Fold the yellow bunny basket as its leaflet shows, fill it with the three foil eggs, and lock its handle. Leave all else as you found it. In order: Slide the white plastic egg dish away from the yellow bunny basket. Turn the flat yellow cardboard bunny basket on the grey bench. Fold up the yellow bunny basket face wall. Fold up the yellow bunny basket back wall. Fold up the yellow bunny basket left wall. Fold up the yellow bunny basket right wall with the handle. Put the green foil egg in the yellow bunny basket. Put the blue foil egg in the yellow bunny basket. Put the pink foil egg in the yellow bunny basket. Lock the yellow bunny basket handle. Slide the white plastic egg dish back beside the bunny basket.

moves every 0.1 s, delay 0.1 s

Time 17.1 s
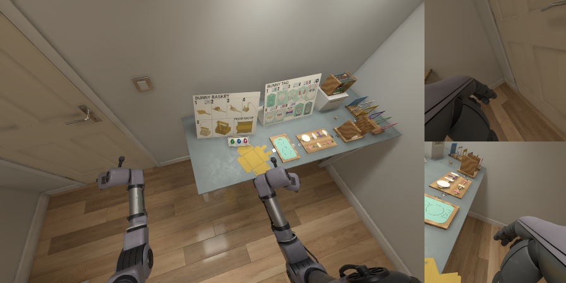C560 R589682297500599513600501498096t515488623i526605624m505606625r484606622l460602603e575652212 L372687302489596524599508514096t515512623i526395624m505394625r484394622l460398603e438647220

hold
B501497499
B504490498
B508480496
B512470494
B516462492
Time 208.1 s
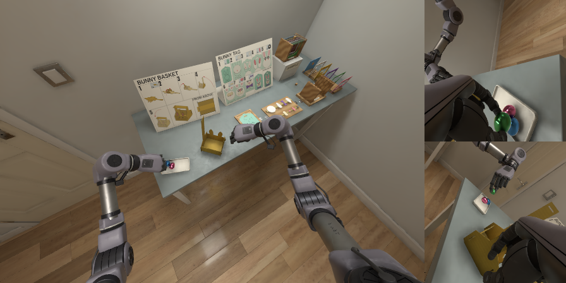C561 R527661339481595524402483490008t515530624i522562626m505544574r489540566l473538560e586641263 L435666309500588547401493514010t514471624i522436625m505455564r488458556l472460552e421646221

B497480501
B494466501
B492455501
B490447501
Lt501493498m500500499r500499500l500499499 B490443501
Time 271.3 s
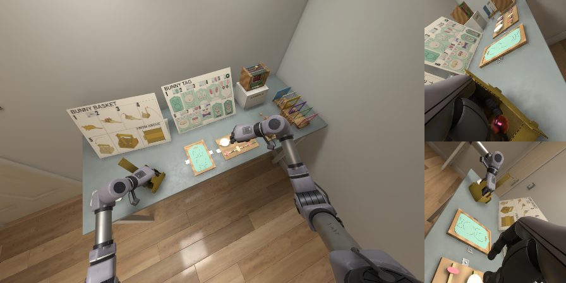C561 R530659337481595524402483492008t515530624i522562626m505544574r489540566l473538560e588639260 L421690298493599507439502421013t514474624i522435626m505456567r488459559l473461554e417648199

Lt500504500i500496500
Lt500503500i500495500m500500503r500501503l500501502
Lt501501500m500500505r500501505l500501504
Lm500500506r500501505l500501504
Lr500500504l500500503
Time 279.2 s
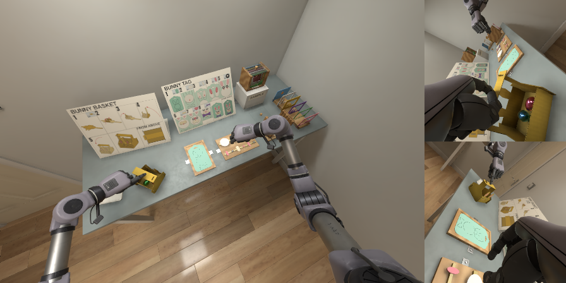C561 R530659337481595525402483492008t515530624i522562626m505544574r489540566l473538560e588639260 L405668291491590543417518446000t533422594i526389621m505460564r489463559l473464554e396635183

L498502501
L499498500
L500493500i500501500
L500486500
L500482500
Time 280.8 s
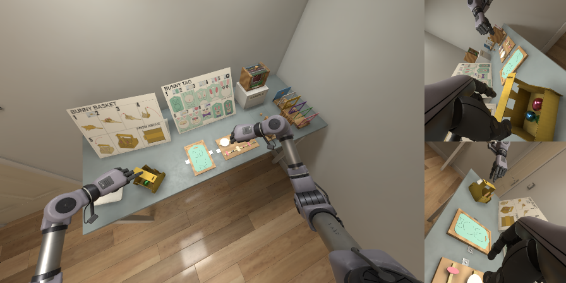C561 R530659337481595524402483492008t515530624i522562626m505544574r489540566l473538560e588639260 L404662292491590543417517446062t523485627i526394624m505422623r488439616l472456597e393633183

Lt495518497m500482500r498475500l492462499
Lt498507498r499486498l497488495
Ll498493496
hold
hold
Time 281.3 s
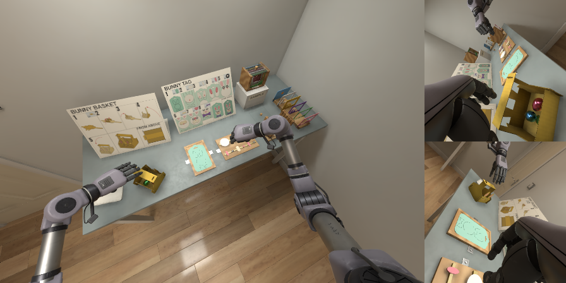C561 R530659337481595524402483492008t515530624i522562626m505544574r489540566l473538560e588639260 L404662292491590543417517446096t515512623i526394624m505394626r484394622l461403606e393633183

hold
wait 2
L490502496500498500500
L480503491499496499500
L474505487497492498500
L471506487496488497500
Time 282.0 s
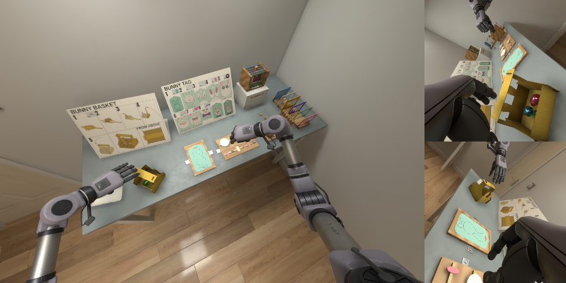C561 R530659337481595524402483492008t515530624i522562626m505544574r489540566l473538560e588639260 L398663289490591541420518442096t515512623i526394624m505394626r484394622l461402605e390628179

L474505489496487496500
L477505490496486496500
L480505492496485496500
L482505493496485496500
L483505494495485496500
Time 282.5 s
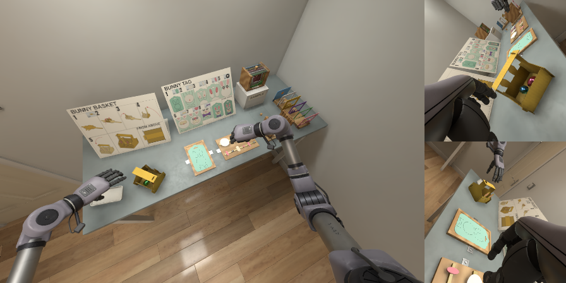C561 R530659337481595524402483492008t515530624i522562626m505544574r489540566l473538560e588639260 L385666283488595530440518422096t515512623i526394624m505394626r484394622l461402605e384621173

L484505495495485495500
L485506496496485495500
L485506495495485496500
L486506496495485496500
L487506497496485496500
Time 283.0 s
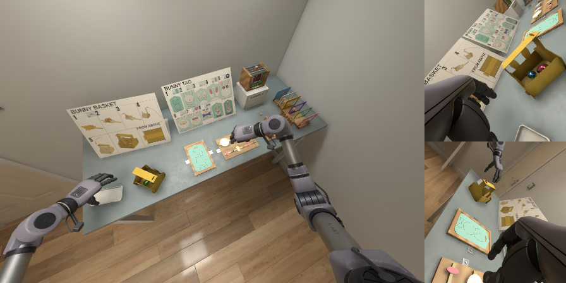C561 R530659337481595524402483492008t515530624i522562626m505544574r489540566l473538560e588639260 L376669280490598518466513407096t515512623i526394624m505394626r484394622l461402605e382617172

L488507497496486496500
L488508497495485496500
L488508499495485496500
L489509499495485496500
L490510499496486496500
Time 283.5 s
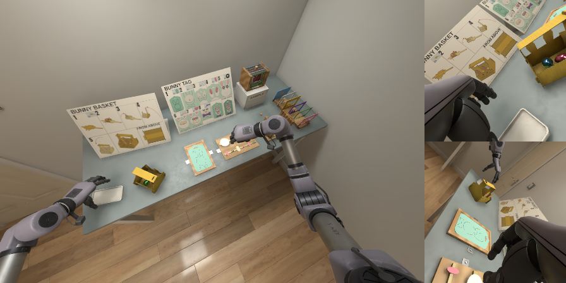C561 R530659337481595525402483492008t515530624i522562626m505544574r489540566l473538560e588639260 L369673279494600507495507400096t515512623i526394624m505394626r484394622l461402605e382618174

L489513500496486496500
L491515502496488496500
L493517503497490497500
L495515503498495499500
L497511501499498500500
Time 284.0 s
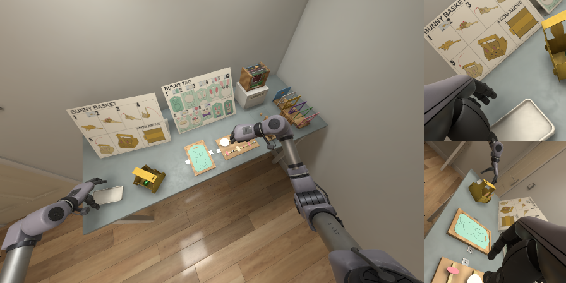C561 R530659337481595525402483492008t515530624i522562626m505544574r489540566l473538560e588639260 L365682279501600499518499402096t515512623i526394624m505394626r484394622l461402605e385623179

L499505501
hold
hold
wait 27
L500501500
L500507500
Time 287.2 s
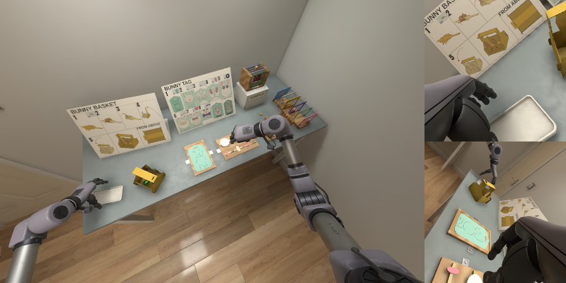C561 R530659337481595524402483492008t515530624i522562626m505544574r489540566l473538560e588639260 L364684279500600499518499402096t515512623i526394624m505394626r484394622l461402605e386624179

L501514500
L501518500
L500519500
L500515500
L500509500
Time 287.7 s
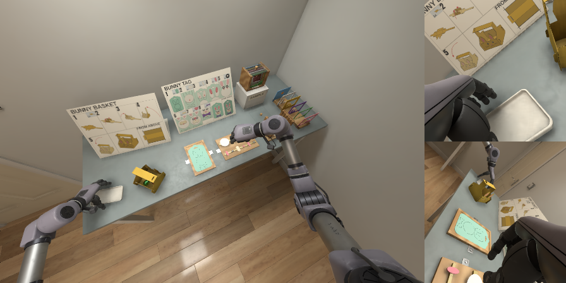C561 R530659337481595525402483492008t515530624i522562626m505544574r489540566l473538560e588639260 L365692279501600499518499402096t515512623i526394624m505394626r484394622l461402605e390629181

L500504500
L500501500
hold
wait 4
Lt500495501i500503501r500501500l500502501
Lt500491502i499509502m500504500r500504500l501505502
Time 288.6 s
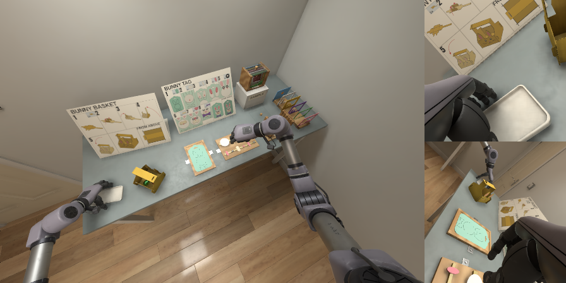C561 R530659337481595524402483492008t515530624i522562626m505544574r489540566l473538560e588639260 L365694279500600499518499402096t515512623i526394624m505394625r484394622l461402605e390630181

Lt500491501i499509501m500505500r500505500l501505502
Lt500493501r500505500l501505502
Lt500496500i500504500m500505500r500505500l501504501
Lt500496500i500505500m500505500r500505500l501504501
Li499505500m500505500r500505500l501504500
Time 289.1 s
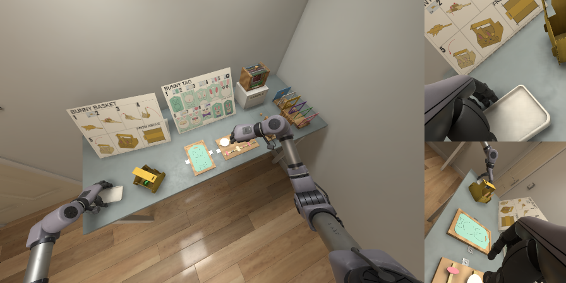C561 R530659337481595524402483492008t515530624i522562626m505544574r489540566l473538560e588639260 L365694279500600499518499402081t516500625i525406626m505401625r485402622l464415610e390629181

Lt499496500i500505500m500505500r500505500l500501499
Lt499496500i500505500m500505500r500505500l500499499
Lt500496500i500501500m500505500r500505500l499498498
Lt500501500m500505500r500505500
Lm500505500r500505500
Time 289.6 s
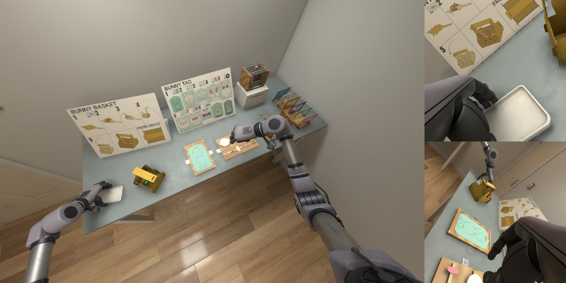C561 R530659337481595524402483492008t515530624i522562626m505544574r489540566l473538560e588639260 L365694279500600499518499402073t515497624i524409625m505409625r485409622l465418610e390630181

Lm500505500r500499500l500501499
Lm500505500r500498500l501505500
Lt500498500i500501500m500501500r500500499l500498500
Lt500493501i500503501r500501500
Lt501488501i500506501m500501500r500502500
Lt500487501i500506500m500503500r500502500
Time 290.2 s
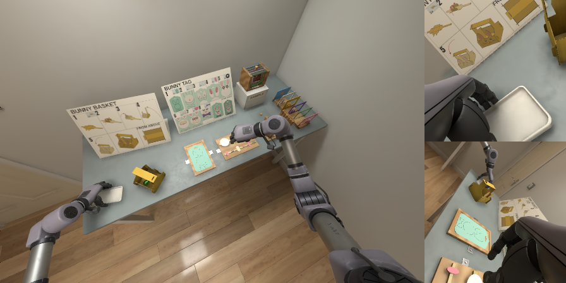C561 R530659337481595524402483492008t515530624i522562626m505544574r489540566l473538560e588639260 L365693279500600499518499402071t515497625i524411626m505411625r485410621l464416609e390629181

Lt500489500r500502500
Lm500504500
Lr500502500
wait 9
L500498500
L499495503
L498493511500499500500
L497493520
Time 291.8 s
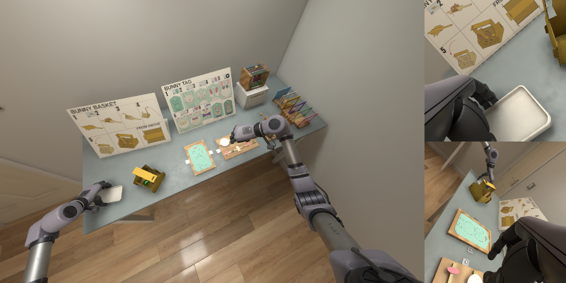C561 R530659337481595524402483492008t515530624i522562626m505544574r489540566l473538560e588639260 L364692280500600499519499402071t515497625i524412625m505411626r485411621l464416609e390629182

L496496529500498500500
L496498536500497500500
L499499539
L503500538500498501500
L509500538500497501500
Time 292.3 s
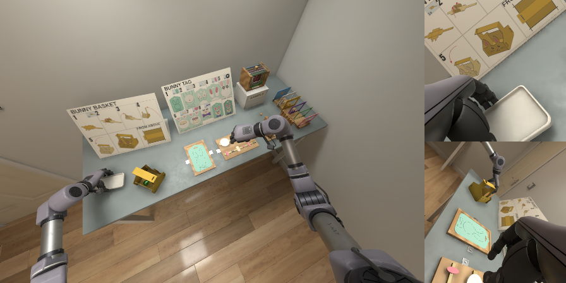C561 R530659337481595525402483492008t515530624i522562626m505544574r489540566l473538560e588639260 L364691300501600499523498403071t515497625i524412625m505411626r485411621l464416609e395633203

L515499537
L519499535500498500500
L521500533
L524500527
L526499523500501501500
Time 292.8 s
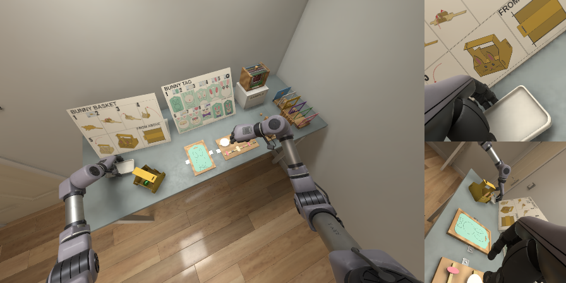C561 R530659337481595525402483492008t515530624i522562626m505544574r489540566l473538560e588639260 L375691319501600498526498403071t515497625i524412625m505411626r485411621l464416609e404634220

L527499520500502501500
L528499518501502500500
L529500516501502500500
L527501513
L526500511500501500500
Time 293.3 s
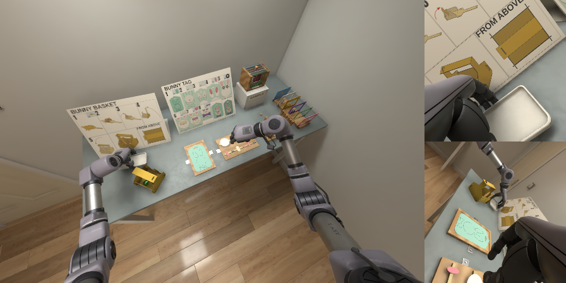C561 R530659337481595524402483492008t515530624i522562626m505544574r489540566l473538560e588639260 L390691328500600499523499403071t515497625i524412625m505411626r485411621l464416609e413636226

L525499509500502500500t502489500
L525500508
L522501507500501500500
L517504506
L510506503t500490500m500504499
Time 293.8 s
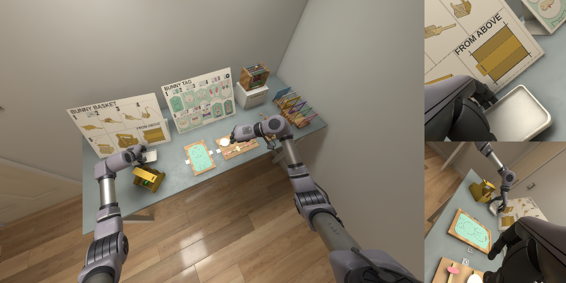C561 R530659337481595525402483492008t515530624i522562626m505544574r489540566l473538560e588639260 L402692332500600499521499402071t516497624i524411625m505411626r485411621l464416609e420639229

L504506501
L501505500
hold
Lt499489501m500503500
hold
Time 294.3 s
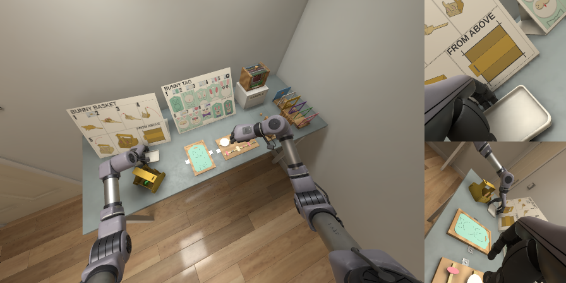C561 R530659337481595525402483492008t515530624i522562626m505544574r489540566l473538560e588639260 L403694332500600499521499402071t516497624i524412625m505411625r485411621l464416609e421639229

hold
Lt500492500i500504500m500503500
Lt500497500i500501500m500501500r500501500
Lt500501500i500499500m500499500r500499500
Ll500499500
Lt500501500i500499500m500499500r500499500l500498500
Li500499500m500499500r500498500
Lt500503500i500497500m500497500r500496500l499497500
Lt500505500i501493500m500493500r499493500l499494499
Ll498492498
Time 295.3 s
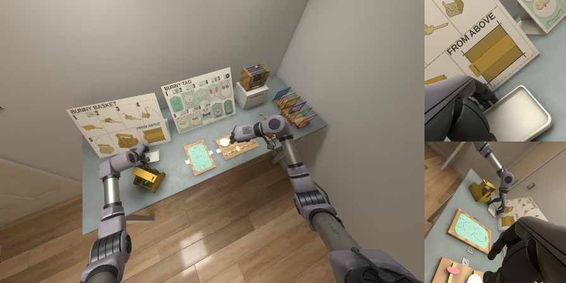C561 R530659337481595524402483492008t515530624i522562626m505544574r489540566l473538560e588639260 L403693332500600499521499402078t515501624i525408625m505408625r485407621l463412609e421639229

Lt500501500l499494498
hold
hold
L500493500
L500484500
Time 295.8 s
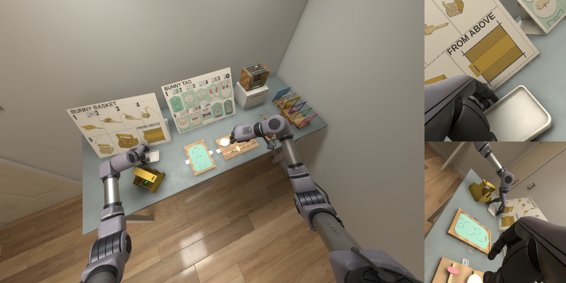C561 R530659337481595524402483492008t515530624i522562626m505544574r489540566l473538560e588639260 L403693332500600499521499402085t515503625i525403625m505403625r485403621l462405607e421639229

L499476501
L499470501500501500500
L500463500500502500500
L500460499501504501500
L499461499503509503500
